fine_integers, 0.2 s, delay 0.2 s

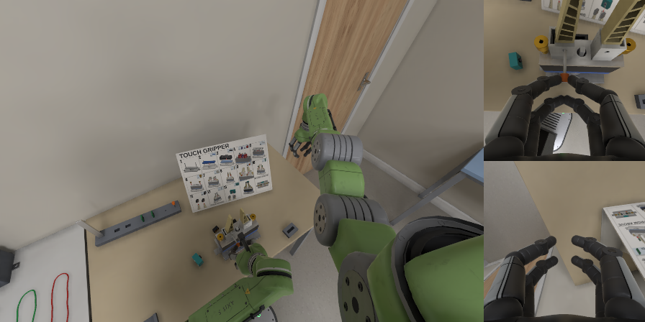R 663 -421 201, 0 0 -100, -1 100 0, 22, tips 18 -19 146, 18 19 147, -18 19 146, -18 -19 146. L 310 -58 126, 52 20 -83, 35 -94 0, 7, tips 18 11 146, 18 -11 146, -18 -5 145, -18 5 145. Base. Camera 111 -18 822, 66 -14 -74, -21 -98 0
66257,-42090,20135,-106,31384,-60,2188,1842,-1909,14649,1842,1879,14670,-1842,1868,14619,-1842,-1877,14619,30975,-5836,12584,-28618,-5247,-8737,667,1843,1136,14591,1842,-1131,14560,-1842,-486,14509,-1842,487,14509,0,0,0

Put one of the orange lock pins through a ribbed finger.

66249,-42130,20117,-106,31392,-66,2183,1842,-1904,14652,1842,1930,14656,-1842,1877,14614,-1842,-1888,14614,31240,-5801,12525,-28606,-5248,-8745,0,1842,-1005,13457,1842,1901,12814,-1842,2264,12763,-1842,-2263,12763,-4,-7,3
